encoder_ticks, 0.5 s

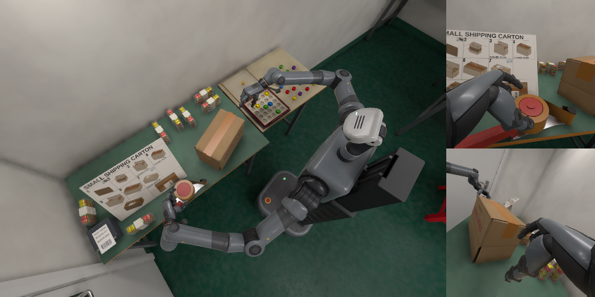R joints 50 67 -43 109 112 -39 -20, 588 -72 959, 4 48 -88, 48 76 44, 52, tips 17 -2 124, 27 88 125, 6 44 75, -13 40 67. L joints 6 62 26 70 108 -80 -17, 517 558 910, 13 -68 -72, -98 3 -21, 48, tips 17 -5 124, 28 -93 125, 6 -44 75, -13 -40 67. Torso joints 565. Base. Camera 208 538 1968, 27 -29 -92, -76 -65 -2
2620,2810,1556,3290,3325,1605,1816,52,17,-2,124,27,88,125,6,44,75,-13,40,67,2118,2752,2349,2840,3279,1141,1851,48,17,-5,124,28,-93,125,6,-44,75,-13,-40,67,565,0,0,2048

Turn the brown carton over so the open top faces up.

2604,2829,1389,3377,2948,1958,2369,29,17,16,124,27,77,125,6,44,75,-13,40,67,1966,2648,2407,3130,3259,1316,1973,25,18,-26,123,27,-75,125,6,-44,74,-13,-40,65,564,0,0,2048
